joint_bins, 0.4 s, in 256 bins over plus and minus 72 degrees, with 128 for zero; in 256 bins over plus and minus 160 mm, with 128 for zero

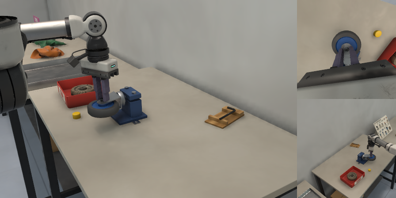R joints -94 92 86 121 86 92 138, 588 230 109, 1 0 -100, -27 96 0, 19. Torso joints 669. Base. Camera 139 -566 473, 57 72 -39, 77 -63 -4

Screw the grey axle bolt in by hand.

128 129 128 128 127 127 52 44 127 128 128 128
